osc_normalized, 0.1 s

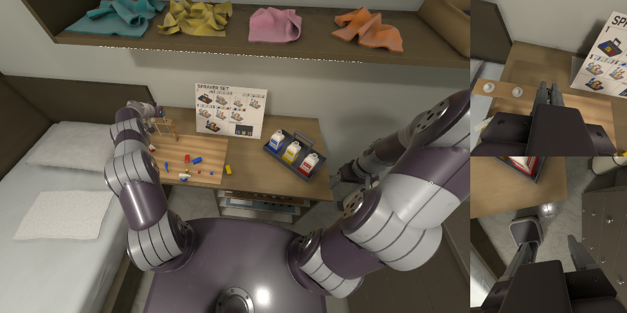R 333 -362 282, 0 0 -100, 0 -100 0, 75. L 687 482 234, 71 -1 -70, 0 -100 1, 10. Base. Camera 14 9 904, 55 6 -84, 11 -99 0

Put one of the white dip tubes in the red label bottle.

[0.000, 0.000, 0.000, 0.000, 0.000, 0.000, -0.59, -0.001, -0.003, 0.137, 0.000, 0.000, 0.000, 1.00, 0.000, 0.000, 0.000]
